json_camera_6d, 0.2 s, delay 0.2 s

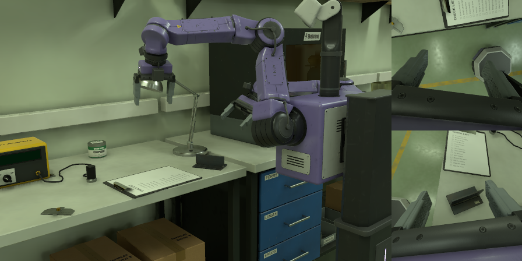R 155 -40 1734, -66 67 -33, -72 -44 55, 94. L -133 -96 1300, -10 89 45, 94 -7 34, 94. Camera 518, -2 -98 -21
{"right": {"position": [0.155, -0.040, 1.734], "rotation": [-0.221, -0.600, -0.769, -0.715, -0.436, 0.546], "gripper": 0.094}, "left": {"position": [-0.133, -0.096, 1.300], "rotation": [-0.329, -0.459, 0.825, 0.939, -0.067, 0.337], "gripper": 0.094}}

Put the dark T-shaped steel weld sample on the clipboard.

{"right": {"position": [0.140, -0.013, 1.735], "rotation": [-0.437, -0.669, -0.601, -0.475, -0.396, 0.786], "gripper": 0.094}, "left": {"position": [-0.133, -0.096, 1.300], "rotation": [-0.330, -0.459, 0.825, 0.939, -0.067, 0.338], "gripper": 0.094}}
